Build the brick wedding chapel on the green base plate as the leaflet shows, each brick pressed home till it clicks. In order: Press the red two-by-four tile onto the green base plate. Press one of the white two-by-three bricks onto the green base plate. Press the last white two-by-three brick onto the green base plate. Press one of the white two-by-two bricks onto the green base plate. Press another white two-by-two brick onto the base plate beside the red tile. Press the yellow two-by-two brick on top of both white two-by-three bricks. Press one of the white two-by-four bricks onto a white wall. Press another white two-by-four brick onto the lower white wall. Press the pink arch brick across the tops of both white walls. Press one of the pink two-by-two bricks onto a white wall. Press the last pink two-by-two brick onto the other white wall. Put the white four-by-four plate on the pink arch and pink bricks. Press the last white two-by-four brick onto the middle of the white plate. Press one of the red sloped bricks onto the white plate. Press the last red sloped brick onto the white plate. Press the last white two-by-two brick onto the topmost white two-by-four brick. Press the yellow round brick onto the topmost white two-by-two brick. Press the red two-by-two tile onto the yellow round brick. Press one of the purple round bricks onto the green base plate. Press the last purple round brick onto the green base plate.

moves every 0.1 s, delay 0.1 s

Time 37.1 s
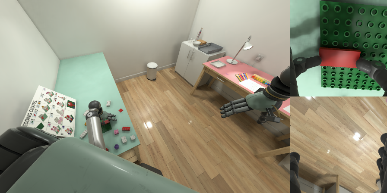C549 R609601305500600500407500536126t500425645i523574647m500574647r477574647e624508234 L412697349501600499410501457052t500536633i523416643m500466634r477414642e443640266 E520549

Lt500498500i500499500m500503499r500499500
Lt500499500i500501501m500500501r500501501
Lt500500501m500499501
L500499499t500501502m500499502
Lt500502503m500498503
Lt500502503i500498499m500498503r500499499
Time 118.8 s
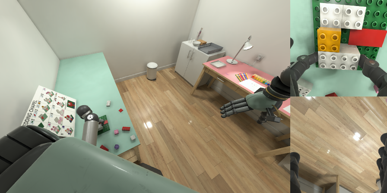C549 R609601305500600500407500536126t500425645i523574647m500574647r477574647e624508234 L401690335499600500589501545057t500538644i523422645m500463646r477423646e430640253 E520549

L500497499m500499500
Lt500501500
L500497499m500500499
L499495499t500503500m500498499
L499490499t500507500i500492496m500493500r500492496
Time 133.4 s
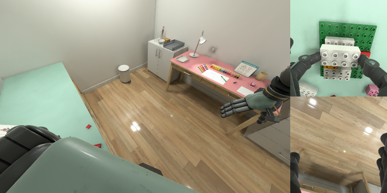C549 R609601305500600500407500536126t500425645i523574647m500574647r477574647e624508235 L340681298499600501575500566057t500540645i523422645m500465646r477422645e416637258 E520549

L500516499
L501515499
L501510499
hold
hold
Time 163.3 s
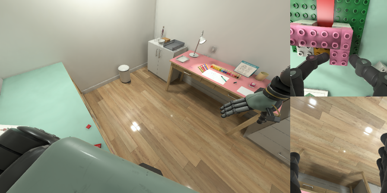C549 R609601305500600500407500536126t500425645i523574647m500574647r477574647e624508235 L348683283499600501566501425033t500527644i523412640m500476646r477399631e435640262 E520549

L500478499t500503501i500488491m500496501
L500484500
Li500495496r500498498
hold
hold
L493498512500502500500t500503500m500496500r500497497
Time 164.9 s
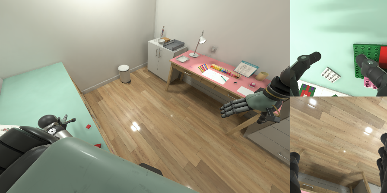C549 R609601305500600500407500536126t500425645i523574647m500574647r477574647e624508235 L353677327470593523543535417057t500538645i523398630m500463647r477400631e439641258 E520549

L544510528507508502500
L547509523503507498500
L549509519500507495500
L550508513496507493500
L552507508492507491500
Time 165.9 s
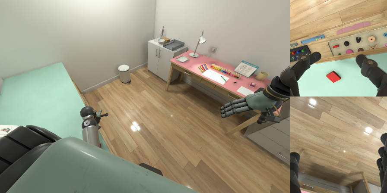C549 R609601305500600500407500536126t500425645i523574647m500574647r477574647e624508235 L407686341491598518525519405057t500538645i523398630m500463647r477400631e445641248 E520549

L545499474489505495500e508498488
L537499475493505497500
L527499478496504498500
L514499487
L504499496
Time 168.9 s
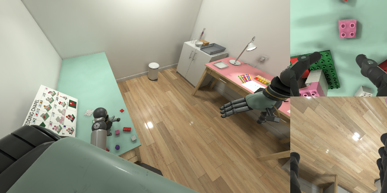C549 R609601305500600500407500536126t500425645i523574647m500574647r477574647e623508235 L430686327499600501517501401057t500538645i523398630m500463647r477400631e447639239 E520549

L525507497499492500500
L523506497499493499500
L514504498500495499500
hold
hold
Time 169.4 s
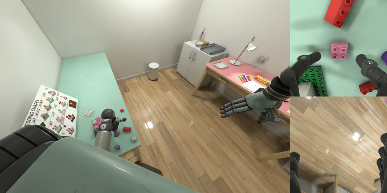C549 R609601305500600500407500536126t500425645i523574647m500574647r477574647e623508235 L442689327500600500529500404057t500538645i523398630m500463647r477400631e443639237 E520549

L499499500
hold
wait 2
L498499500
hold
hold
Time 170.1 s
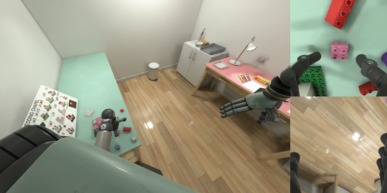C549 R609601305500600500407500536126t500425645i523574647m500574647r477574647e623508235 L442689327500600500529500404057t500538645i523398630m500463647r477400631e444639237 E520549

hold
L499503498t500496500m500503500r500498498
L498506497500499500500t500493500m500507500
L498510497t500490500m500510500
L499512498t500488500m500512500
L499511499t500488500m500512500r500497497
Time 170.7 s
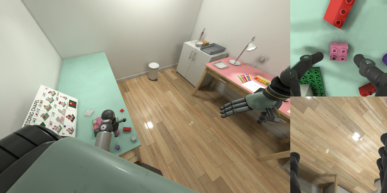C549 R609601305500600500407500536126t500425645i523574647m500574647r477574647e623508235 L441691326500600500530500405046t500533645i523398630m500469647r477401632e444639236 E520549

L499508499t500497500m500502500
Lt500492498i500501501m500511497r500498498
L499501499t500484495i500504503m500523491r500501500
Lt500476490i500506505m500535483r500503503
Lt500475489i500506505m500535482r500505504
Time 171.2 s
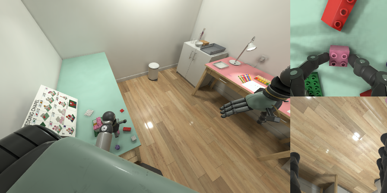C549 R609601305500600500407500536126t500425645i523574647m500574647r477574647e623508235 L441695326500600500530500405027t500523645i523399631m500479646r477402633e443638236 E520549

Lt500475489i500506505m500535482r500505503
L499499500i500506505r500505503
L499494500i500506505m500536482r500504503
L499488499r500507504
L500482499
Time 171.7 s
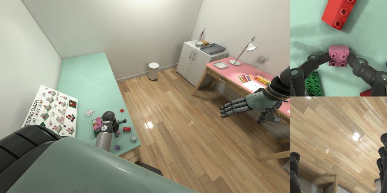C549 R609601305500600500407500536126t500425645i523574647m500574647r477574647e623508235 L441694326500600500530500405025t500522644i523408638m500479646r477410639e443639236 E520549

L500480499r500503502
L499486500r500504502
hold
Li500499499r500502501
Lr500502501
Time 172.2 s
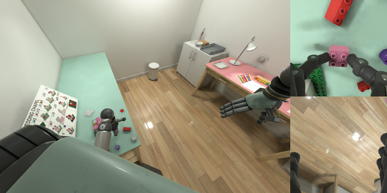C549 R609601305500600500407500536126t500425645i523574647m500574647r477574647e623508235 L441687326500600500530500405025t500522644i523412641m500479646r477418643e444639236 E520549

L498499500
L489492504500499500500
L479484508500498500500
L470479512500498500500
L463477514500497500500
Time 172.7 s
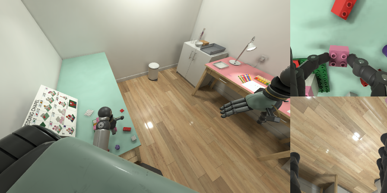C549 R609601305500600500407500536126t500425645i523574647m500574647r477574647e623508235 L437683328500600500532500405025t500522644i523416643m500479646r477419644e444639239 E520549

L458477516500496500500
L457480516500497501500
L457484516500497501500
L456487517500496500500
L454490518501496500500
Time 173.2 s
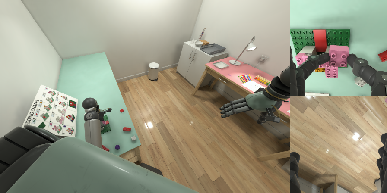C549 R609601305500600500407500536126t500425645i523574647m500574647r477574647e624508234 L415673337500600500537500407025t500522644i523416643m500479646r477419644e442641255 E520549

L455494517501497501500
L462498514500498501500
L471500510500498501500
L484500505
L496499501
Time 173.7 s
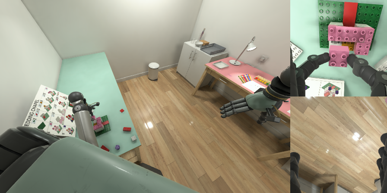C549 R609601305500600500407500536126t500425645i523574647m500574647r477574647e624508234 L394670346500600500542500409025t500522644i523416643m500479646r477419644e434639270 E520549

hold
hold
hold
hold
hold
hold
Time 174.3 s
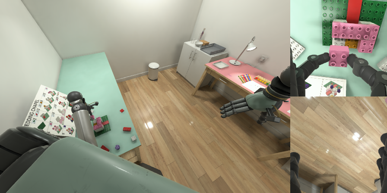C549 R609601305500600500407500536126t500425645i523574647m500574647r477574647e624508234 L393670347499600501542501409025t500522644i523416643m500479646r477419644e433639270 E520549

hold
L500500498
hold
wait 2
L499504500
L499509500501499499500
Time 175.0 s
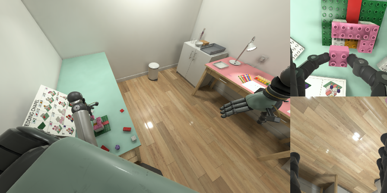C549 R609601305500600500407500536126t500425645i523574647m500574647r477574647e624508234 L393670346499600501542501409025t500522644i523416643m500479646r477419644e434639270 E520549

L499512500
L499511499500499500500
L499506499
L500502499
hold
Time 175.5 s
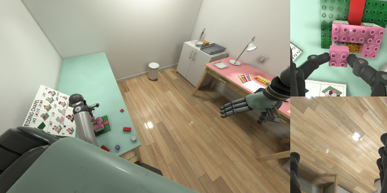C549 R609601305500600500407500536126t500425645i523574647m500574647r477574647e624508234 L393676347500600501544501410025t500522644i523416643m500479646r477419644e434640269 E520549

hold
hold
L499501499
L499504499
L500511499
L500517499
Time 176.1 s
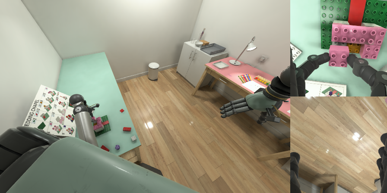C549 R609601305500600500407500536126t500425645i523574647m500574647r477574647e624508234 L393677347500600501544501410025t500522644i523416643m500479646r477419644e435640269 E520549

L501515499
L501510499
L500505499
hold
hold
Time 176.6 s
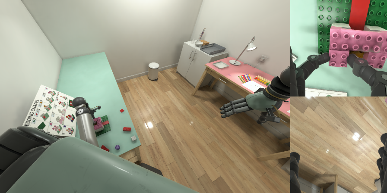C549 R609601305500600500407500536126t500425645i523574647m500574647r477574647e624508234 L393683347500600501544501410025t500522644i523416643m500479646r477419644e435640268 E520549

L500504499500501500500
L501508499
L501511499
L501512499500500499500
L502511499
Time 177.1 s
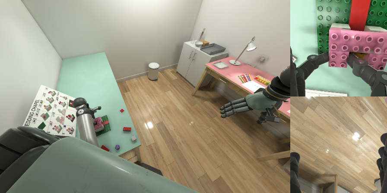C549 R609601305500600500407500536126t500425645i523574647m500574647r477574647e623508235 L393685347499600501543502410025t500521644i523416643m500479646r477419644e435640268 E520549

hold
L500507500
L500504500
L499502500
L499501499500500500500
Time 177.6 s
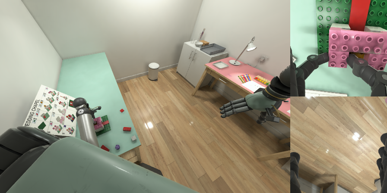C549 R609602305500600500407500536126t500425645i523574647m500574647r477574647e623508235 L393684347500600502543502410025t500521644i523416643m500479646r477419644e436640269 E520549

L499501499
hold
hold
Lt500488496i500498499m500520493
L499500500t500501500i500499500m500501500
Lm500499500
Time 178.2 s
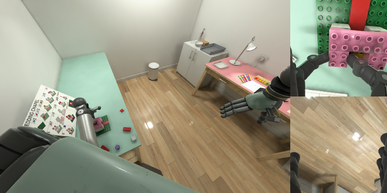C549 R609601305500600500407500536126t500425645i523574647m500574647r477574647e623508235 L393684347499600502543502410025t500522644i523416643m500479646r477419644e436640268 E520549

L499500499
L499498499t500500499i500501500
L499497499t500501500i500499500m500499500r500499499
L500493499t500505500i500497498m500495500r500495497
L500489499t500508501i500489493m500493500r500487492
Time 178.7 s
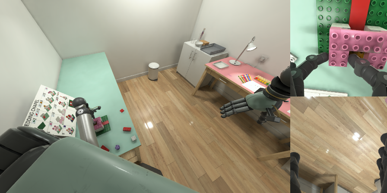C549 R609601305500600500407500536126t500425645i523574647m500574647r477574647e624508234 L393684347500600501543501410030t500524644i523416643m500477646r477419644e436640268 E520549

L500486499t500506501i500489492r500486492
L499486500i500490493m500497500r500487491
L500491500r500490492
L500497499i500495496r500493494
Li500496496r500495496
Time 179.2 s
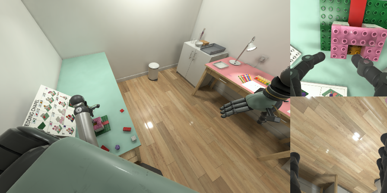C549 R609601305500600500407500536126t500425645i523574647m500574647r477574647e624508234 L393678347500600502543502410043t500531645i523404635m500470646r477403634e435640269 E520549

Li500496496
Lt500501500r500499499
Lt500507502m500494502
Lt500521504i500493494m500480504
Lt500536502m500469502r500497497
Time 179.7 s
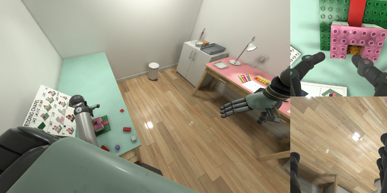C549 R609601305500600500407500536126t500425645i523574647m500574647r477574647e624508234 L393678347500600501543501410045t500532645i523404634m500469647r477399631e435640269 E520549

Lt500535499m500463498
Lt500529496i500498498
Lt500516497
Lt500508498
Lt500503499
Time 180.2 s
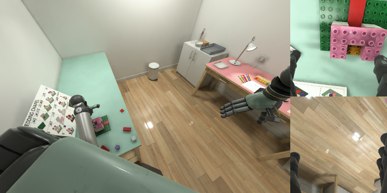C549 R609601305500600500407500536126t500425645i523574647m500574647r477574647e624508234 L393678347500600501543501410126t500573646i523398630m500428647r477399631e435640269 E520549

L499499500t500499499m500501500r500498498
L497498502500502500500t500496499m500505500
L494496504500504500500t500493499m500508500
L492496507500506500500t500491499m500510499
L490496509500507500500t500490500m500510500
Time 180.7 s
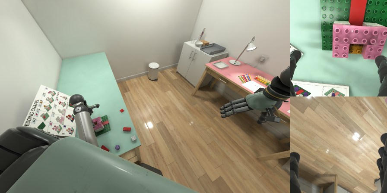C549 R609601305500600500407500536126t500425645i523574647m500574647r477574647e624508234 L392677348500600501540501409121t500570645i523398629m500432647r477400632e434639270 E520549

L490497509500507500500t500491500m500510500
L490498509500507500500t500493500m500511500
L489499509500507500500t500494500m500511500
L489500509500507500500t500494500m500511500
L490502509500507500500t500493500m500511496
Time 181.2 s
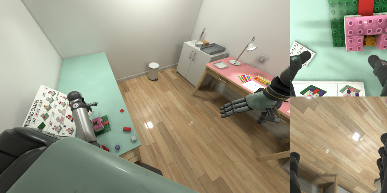C549 R609601305500600500407500536126t500425645i523574647m500574647r477574647e624508234 L386676353500600501528501404092t500558645i523398629m500448647r477400632e431638277 E520549

L490503508500507501500t500492500m500511491
L491503508500507500500t500491499m500509489
L490503509500507500500t500491497m500504493
L490504508501507500500t500491494m500503494
L491505508501507500500t500491492
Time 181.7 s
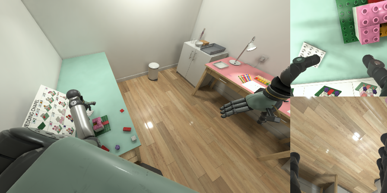C549 R609601305500600500407500536126t500425645i523574647m500574647r477574647e624508234 L381678359500600500515500401066t500548645i523398629m500464636r477400632e428635283 E520549

L491505508500507500500t500494493
L491505508500507500500t500495493
L490505508500507500500t500497495
L491506508500507501500t500497495
L491506508500507501500t500499502i500501501m500505499r500498498
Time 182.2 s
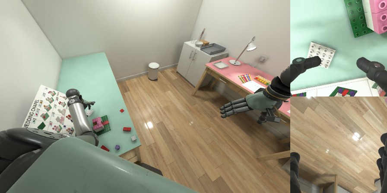C549 R609601305500600500407500536126t500425645i523574647m500574647r477574647e624508234 L376682364500600500501500400053t500537634i523398629m500466633r477400632e424633288 E520549

L491505508501507500500t500502502i500499500m500501500r500497497
L491505507501507500500t500500501m500501500
L491505508500507500500t500499497m500498500
L491505508500507500500r500497498
L490504508500507500500
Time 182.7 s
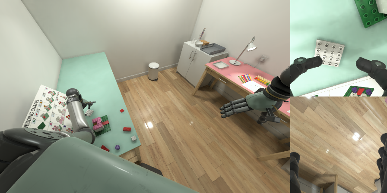C549 R609601305500600500407500536126t500425645i523574647m500574647r477574647e624508234 L371685369500600500488500401050t500536633i523398630m500468633r477401632e419629293 E520549

L491505508500507500500r500497497
L491504508501507500500
L492502506501506500500
L494503505500504500500
L497513502
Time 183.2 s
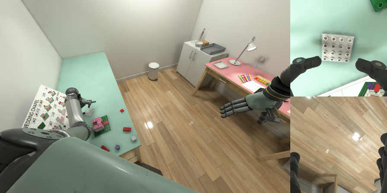C549 R609601305500600500407500536126t500425645i523574647m500574647r477574647e624508234 L367688374500600500475500403051t500535631i523398630m500466633r477398629e414625297 E520549

L499522500
L500516498501501501500
L500505499
hold
hold
